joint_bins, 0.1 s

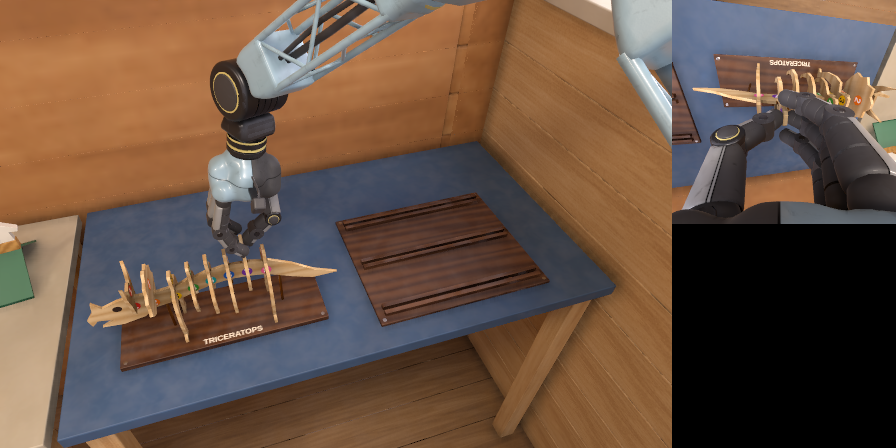R joints -15 51 24 82 -11 46 -60, 735 434 205, -3 18 -98, -12 98 18, 1, tips 0 -12 175, 30 1 176, 0 12 179, -30 4 176. Torso joints 595. Camera 125 372 778, 72 -13 -68, -18 -98 -1

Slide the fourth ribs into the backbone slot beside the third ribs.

128 128 128 128 128 127 128 0 128 128 128 128 128 128 128 128 128 128 128 128 128
